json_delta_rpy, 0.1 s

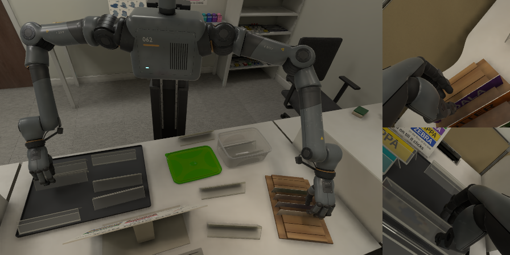R 402 -465 44, 8 4 -100, 95 30 9, 27, tips 17 25 123, 25 68 124, 6 68 124, -13 40 66. L 550 567 90, 1 1 -100, -100 7 -1, 16, tips 17 -30 124, 25 -63 125, 6 -63 124, -14 -63 121. Base. Camera 905 51 814, -73 7 -68, 3 100 7

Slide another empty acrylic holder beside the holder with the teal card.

{"right": {"grip": 0.20, "thumb": {"thumb_x": 0.0, "thumb_y": 1.3, "thumb_z": 0.0}, "index": {"index_x": -0.1, "index_y": -1.2, "index_z": 0.0}, "middle": {"middle_x": 0.0, "middle_y": -1.2, "middle_z": 0.0}}}
